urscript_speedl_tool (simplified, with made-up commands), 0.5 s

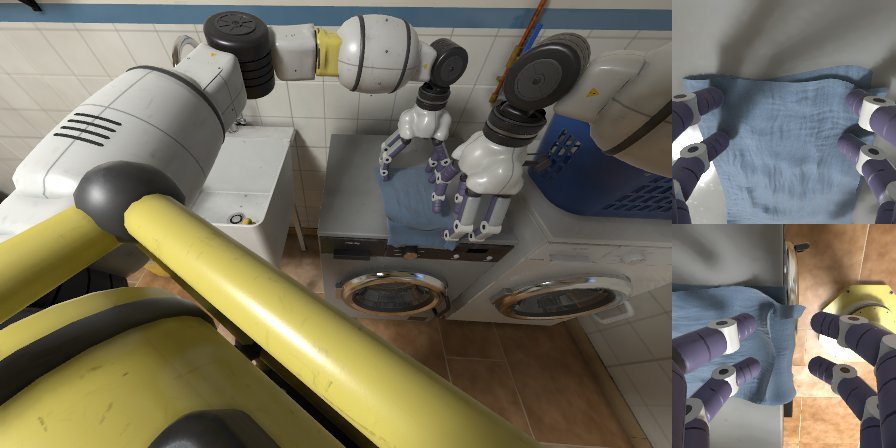R 311 455 382, 0 100 0, -4 0 -100, 60, tips 29 -43 235, 29 43 235, -29 43 235, -29 -43 234. L 265 519 663, -1 100 1, 100 1 -6, 138, tips 29 82 235, 29 -81 235, -29 -82 235, -29 82 235. Camera 1395, 0 78 63, 100 0 0

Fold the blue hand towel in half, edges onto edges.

right: speedl(in_tool([0.000, 0.000, 0.000, 0.00, 0.00, 0.00]), a=5)
right: rq_move(179)
right: set_thumb([0.000, 0.000, 0.000])
right: set_index([0.000, 0.000, 0.000])
right: set_middle([0.000, 0.000, 0.000])
right: set_ring([0.000, 0.000, 0.000])
left: speedl(in_tool([0.032, -0.002, 0.002, 0.00, -0.01, 0.09]), a=5)
left: rq_move(64)
left: set_thumb([0.000, 0.000, 0.000])
left: set_index([0.000, -0.006, -0.002])
left: set_middle([0.000, 0.000, 0.000])
left: set_ring([0.000, 0.006, -0.002])
